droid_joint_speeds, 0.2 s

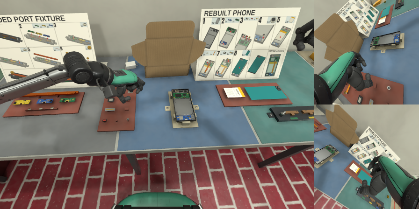R joints 134 95 -103 122 -91 76 -161, 434 -357 291, -1 0 -100, 98 17 -1, 24, tips 17 20 106, 16 73 108, 6 44 74, -10 40 66, -21 39 59. L joints 68 57 -72 116 66 -49 12, 483 89 88, 3 -8 -100, -68 73 -8, 14, tips 18 -27 106, 17 -67 108, 7 -43 74, -10 -40 66, -21 -39 59. Torso joints 231. Base. Head 0 45. Camera 140 0 494, 60 0 -80, 0 -100 0

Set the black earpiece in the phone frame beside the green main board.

[0.00, 0.00, 0.00, 0.00, 0.00, 0.00, 0.00, 0.75, 0.000, 0.000, 0.000, 0.000, 0.000, 0.000, 0.000, 0.000, 0.000, 0.000, 0.000, 0.000, 0.000, 0.000, 0.000, -0.05, 0.54, 0.09, -0.03, 1.39, 0.00, -1.96, 0.86, 0.000, 0.000, 0.000, 0.000, 0.000, 0.000, 0.000, 0.000, 0.000, 0.000, 0.000, 0.000, 0.000, 0.000, 0.000, 0.000, 0.000, 0.000, 0.00, 0.00, 0.00]
